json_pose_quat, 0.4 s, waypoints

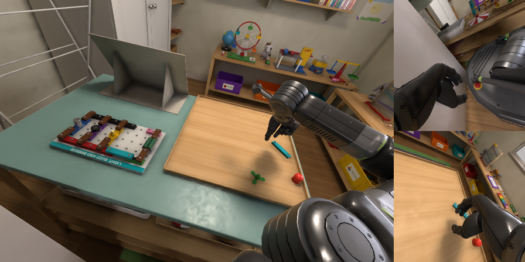R 237 -616 859, 0 1 -100, -11 -99 -1, 30, tips 15 25 125, 24 70 125, 7 70 126, -10 40 66, -21 39 60. L 24 255 440, 5 -17 -99, -84 53 -13, 31, tips 15 -23 124, 21 -70 126, 4 -70 125, -12 -71 122, -28 -73 109. Base. Head -45 34. Camera 153 -64 1243, 46 -59 -67, -69 -71 14
{"right": {"position": [0.237, -0.616, 0.859], "rotation": [0.003, -0.998, 0.056, -0.001], "gripper": 0.030, "thumb": [0.015, 0.025, 0.125], "index": [0.024, 0.070, 0.125], "middle": [0.007, 0.070, 0.126], "ring": [-0.010, 0.040, 0.066], "little": [-0.021, 0.039, 0.060]}, "left": {"position": [0.024, 0.255, 0.440], "rotation": [0.019, 0.478, -0.874, 0.084], "gripper": 0.031, "thumb": [0.015, -0.023, 0.124], "index": [0.021, -0.070, 0.126], "middle": [0.004, -0.070, 0.125], "ring": [-0.012, -0.071, 0.122], "little": [-0.028, -0.073, 0.109]}, "base": [0.000, 0.000, 0.000], "head": [-0.785, 0.594]}

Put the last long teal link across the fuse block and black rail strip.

{"right": {"position": [0.189, -0.690, 0.839], "rotation": [0.002, -0.989, 0.149, -0.002], "index": [0.024, 0.069, 0.125], "middle": [0.007, 0.070, 0.125], "little": [-0.021, 0.039, 0.059]}, "left": {"position": [0.023, 0.255, 0.439], "rotation": [0.020, 0.478, -0.874, 0.085]}}
